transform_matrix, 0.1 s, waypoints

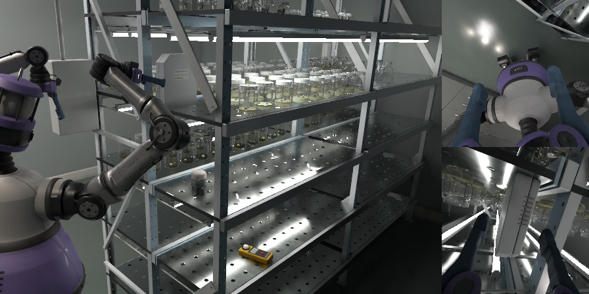R 342 -400 770, 77 -58 -28, 60 80 0, 84. L 307 -17 644, 0 0 -100, 0 -100 0, 100. Camera -983 -637 934, 96 -1 -29, 0 -100 2
right matrix: -0.219 0.605 0.766 0.342 0.168 0.796 -0.581 -0.400 -0.961 0.001 -0.276 0.770; gripper: 0.084
left matrix: 1.000 0.000 0.000 0.307 0.000 -1.000 0.000 -0.017 0.000 0.000 -1.000 0.644; gripper: 0.100

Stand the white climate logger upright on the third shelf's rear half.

right matrix: -0.223 0.557 0.800 0.389 0.181 0.830 -0.527 -0.435 -0.958 0.028 -0.286 0.781
left matrix: 1.000 0.000 0.000 0.308 0.000 -1.000 0.000 -0.017 0.000 0.000 -1.000 0.644
